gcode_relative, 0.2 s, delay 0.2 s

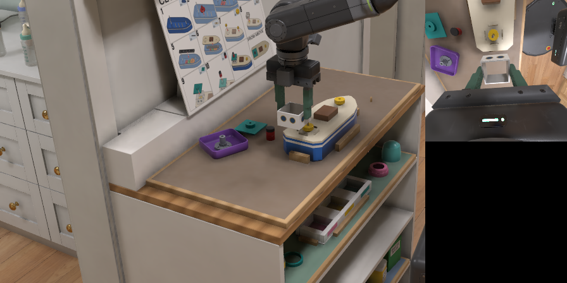R 477 -47 156, 0 0 -100, -99 14 0, 56. Base. Camera -49 1303 857, 43 -77 -47, -89 -44 -8

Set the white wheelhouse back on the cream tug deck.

G91 G1 X-2.7 Y-20.9 Z-2.5 A0.0 B0.0 C0.0 S45.1
